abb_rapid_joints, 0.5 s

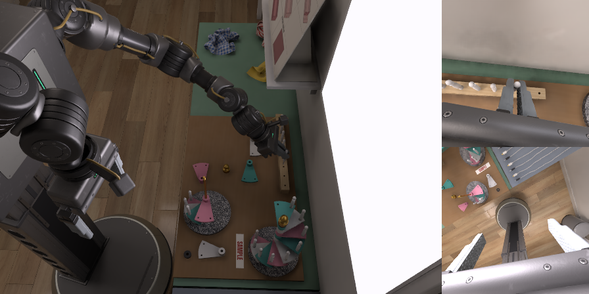R joints 154 14 -125 127 -40 41 -158, 369 -118 575, 0 0 -100, 0 -100 0, 110. L joints 29 37 -42 77 -19 -44 71, 654 384 121, 66 10 -75, 15 -99 0, 8. Torso joints 922. Base. Camera 651 -323 1140, -17 54 -82, 96 29 -1
T_ROB_R: MoveAbsJ [154.4,14.1,-124.8,127.1,-39.6,41.2,-157.7], vmax, fine, tool0;
T_ROB_R: g_MoveTo 110.0;
T_ROB_L: MoveAbsJ [29.1,37.5,-42.4,76.9,-19.2,-43.9,70.9], vmax, fine, tool0;
T_ROB_L: g_MoveTo 7.9;
Set_torso [921.6];
Set_base [0.0,0.0,0.0];

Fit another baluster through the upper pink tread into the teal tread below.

T_ROB_R: MoveAbsJ [154.5,14.1,-124.8,127.0,-39.6,41.3,-157.7], vmax, fine, tool0;
T_ROB_L: MoveAbsJ [18.4,43.0,-36.7,101.3,-27.3,-61.5,84.9], vmax, fine, tool0;
T_ROB_L: g_MoveTo 0.4;
Set_base [-0.2,0.0,0.0];
